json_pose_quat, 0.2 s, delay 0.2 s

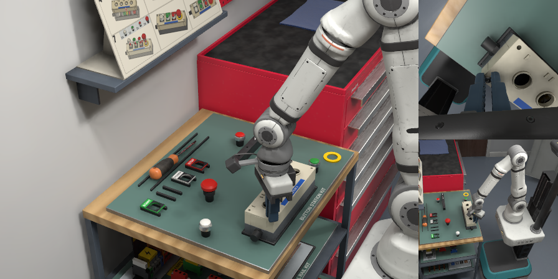R 364 21 888, 0 0 -100, 72 -70 0, 8. Base. Camera -116 1024 1799, 45 -71 -54, -85 -52 -3
{"arm": {"position": [0.364, 0.021, 0.888], "rotation": [0.000, 0.922, 0.388, 0.001], "gripper": 0.008}, "base": [0.000, 0.000, 0.000]}

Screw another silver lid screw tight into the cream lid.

{"arm": {"rotation": [0.000, 0.989, 0.146, 0.001], "gripper": 0.000}}
